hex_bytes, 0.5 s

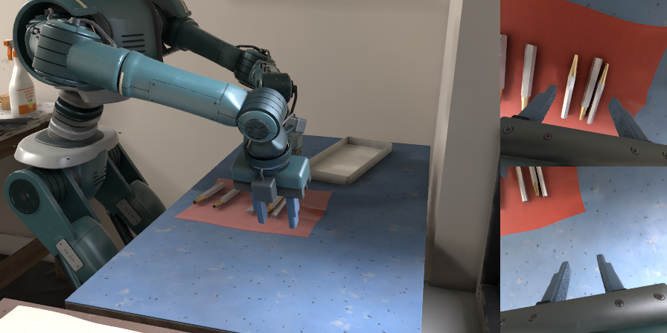R 49 390 902, 14 91 38, 93 0 -35, 42. L 47 437 1157, -1 100 -2, 94 1 -33, 83. Base. Camera 475, 0 32 95, 100 -1 0

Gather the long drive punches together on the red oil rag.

8008008008008008009C37FE8218E5800800800735800800800
